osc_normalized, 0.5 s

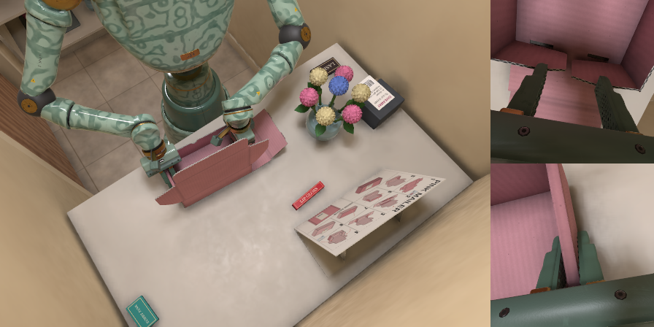R 429 -201 32, 59 5 -81, 8 -100 0, 13. L 406 40 81, 0 0 -100, -100 -9 0, 54. Base. Camera 851 -132 1148, -33 14 -94, 42 91 -1

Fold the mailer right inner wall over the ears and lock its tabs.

[-0.002, -0.001, -0.009, 0.004, -0.023, -0.004, 1.00, 0.000, 0.000, 0.000, 0.000, 0.000, 0.000, 0.02, 0.000, 0.000, 0.000]
